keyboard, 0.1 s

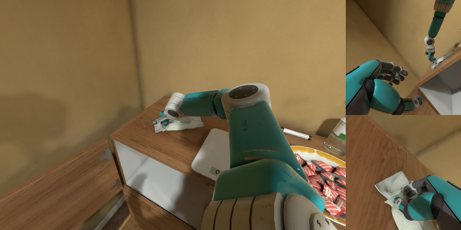R -33 358 462, -2 100 5, -43 -5 90, 0, tips 11 30 79, 13 40 82, 2 37 82, -9 34 80, -18 35 72. L -200 318 36, 34 56 76, -3 81 -59, 34, tips 10 -9 82, 14 -53 83, 2 -53 83, -8 -54 80, -18 -55 72. Head -60 33. Camera 1178, 0 55 84, 100 0 0

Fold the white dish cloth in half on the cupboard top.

R> r3
